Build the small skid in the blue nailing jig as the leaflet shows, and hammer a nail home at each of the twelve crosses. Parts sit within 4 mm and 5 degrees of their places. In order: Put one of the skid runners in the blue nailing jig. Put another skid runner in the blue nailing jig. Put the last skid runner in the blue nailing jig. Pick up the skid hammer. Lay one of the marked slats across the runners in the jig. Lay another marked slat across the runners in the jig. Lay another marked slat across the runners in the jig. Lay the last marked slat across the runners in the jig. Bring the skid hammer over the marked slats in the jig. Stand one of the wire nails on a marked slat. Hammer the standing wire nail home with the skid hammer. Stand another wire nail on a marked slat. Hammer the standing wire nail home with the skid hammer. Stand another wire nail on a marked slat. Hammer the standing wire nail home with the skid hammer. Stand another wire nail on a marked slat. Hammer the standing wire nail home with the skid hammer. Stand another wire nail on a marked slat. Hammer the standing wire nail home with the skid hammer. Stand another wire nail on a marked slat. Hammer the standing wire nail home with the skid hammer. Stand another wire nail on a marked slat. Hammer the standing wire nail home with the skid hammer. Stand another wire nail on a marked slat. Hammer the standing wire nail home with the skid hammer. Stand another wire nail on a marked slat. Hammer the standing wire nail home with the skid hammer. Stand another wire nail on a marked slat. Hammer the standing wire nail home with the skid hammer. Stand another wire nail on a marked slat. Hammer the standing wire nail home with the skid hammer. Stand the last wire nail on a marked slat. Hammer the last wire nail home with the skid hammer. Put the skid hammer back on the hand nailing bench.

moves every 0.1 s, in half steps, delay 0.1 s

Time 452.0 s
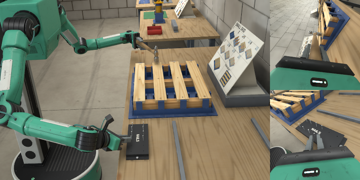C527 R484679494565545561568500427014e364646499 L504659721539507408498600507041e392657753

L498468498500500498500e502496504
L498656508551500519500e495482528
L496554504512500508500e496498506
L496346498456500483500e511512476
L498468496498500500500e502496502
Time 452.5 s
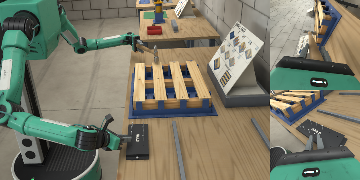C527 R484678494565545561568500427014e364647499 L505656722540502408499600502034e392658752

L498658508551500519500e497482526
L496552504510500506500e498500504
L494320496447500479500e515516472
L492314492458502483500e517512476
L492412500484502490500
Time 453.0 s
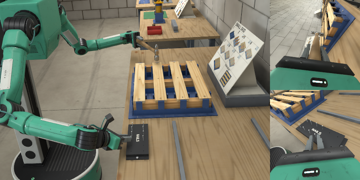C527 R485679494565545561568500427014e364647499 L505643721540489409504599489035e393659750

hold
hold
L498496502
L496494500492500496500
L500578500514498506500
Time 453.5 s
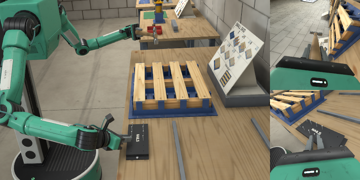C527 R485679494565545561568500427014e364647499 L504633721538484409506599485032e394659750

L504728506561498524500
L500672508547500521500
L494406498468500489500e506506488
L496374494470500489500e504500496
L498592502536500513500e497482526
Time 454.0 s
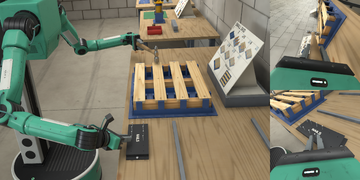C527 R485679494565545561568500427014e364647499 L505650721540495408502600495036e393659750

L498638508540500517500e495488522
L496408502472500489500e508510486
L498376494470500489500e506506488
L498592502534500513500e497484522
L496636508540500517500e495488520
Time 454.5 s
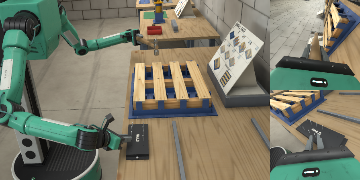C527 R485679494565545561568500427014e364646499 L505643721539491408504600492033e393659751

L496406504472500489500
L498376496468500487500
L498596502534500513500
L496638506540500517500
L494408502472500489500
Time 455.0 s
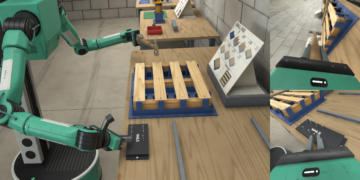C527 R484679494565545561568500427014e364646499 L505655721540504408499600504033e393658751

L496292494445500477500
L492360494468502485500
L492458500
hold
hold
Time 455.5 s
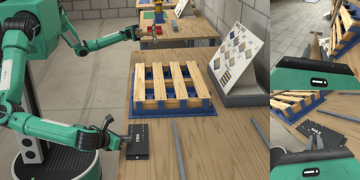C527 R484679494565545561568500427014e364647499 L504633720538480410508598482032e395660747

hold
hold
L498492498
hold
L498494500492500498500
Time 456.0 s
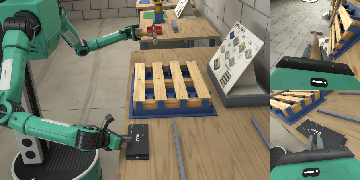C527 R485679494565545561568500427014e364646499 L504633721539482410507598483032e395660748

hold
hold
L502494498
L506518496502500500500e504492510
L508650500540500515500e491482532
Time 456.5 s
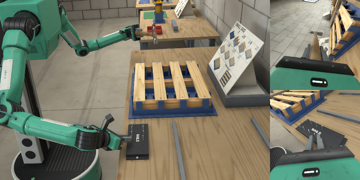C527 R485679494565545561568500427014e364646499 L505633720539481410507598482032e395660747

L502744510567498526500e487480536
L496552504512500506500e496498504
L494346494460500487500e509510480
L498462494502500502500e500494510
L496656508555500519500e495482532
